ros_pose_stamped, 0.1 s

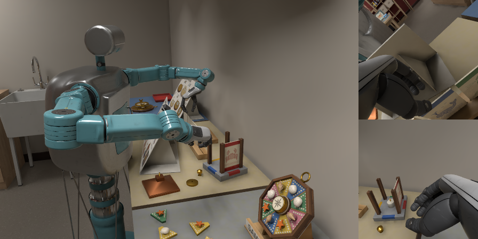R 486 -221 252, -19 68 -71, 97 26 0, 15, tips 15 32 124, 21 61 125, 4 62 126. L 396 394 190, 0 0 -100, 94 35 0, 23, tips 15 -28 125, 21 -66 126, 4 -66 125. Base. Camera 566 -1136 648, -14 94 -32, 99 14 -4
right_pose: {position: {x: 0.4859, y: -0.2208, z: 0.2525}, orientation: {x: -0.561, y: -0.734, z: -0.233, w: 0.304}}
right_gripper: {position: 0.0150}
right_thumb: {thumb_x: 0.0148, thumb_y: 0.0316, thumb_z: 0.1245}
right_index: {index_x: 0.0209, index_y: 0.0614, index_z: 0.1252}
right_middle: {middle_x: 0.0038, middle_y: 0.0618, middle_z: 0.1256}
left_pose: {position: {x: 0.3964, y: 0.3936, z: 0.1901}, orientation: {x: -0.569, y: -0.822, z: -0.001, w: 0.001}}
left_gripper: {position: 0.0227}
left_thumb: {thumb_x: 0.0152, thumb_y: -0.0281, thumb_z: 0.1246}
left_index: {index_x: 0.0208, index_y: -0.0658, index_z: 0.1257}
left_middle: {middle_x: 0.0042, middle_y: -0.0658, middle_z: 0.1253}
base: {forward: 0.0000, left: 0.0000, turn_left: 0.000}

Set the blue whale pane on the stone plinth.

right_pose: {position: {x: 0.4862, y: -0.2205, z: 0.2520}, orientation: {x: -0.561, y: -0.734, z: -0.232, w: 0.304}}
right_gripper: {position: 0.0152}
right_thumb: {thumb_x: 0.0147, thumb_y: 0.0317, thumb_z: 0.1245}
left_pose: {position: {x: 0.3964, y: 0.3936, z: 0.1851}, orientation: {x: -0.568, y: -0.823, z: -0.001, w: 0.001}}
left_gripper: {position: 0.0233}
left_thumb: {thumb_x: 0.0153, thumb_y: -0.0276, thumb_z: 0.1247}
left_index: {index_x: 0.0208, index_y: -0.0660, index_z: 0.1258}
left_middle: {middle_x: 0.0042, middle_y: -0.0661, middle_z: 0.1257}
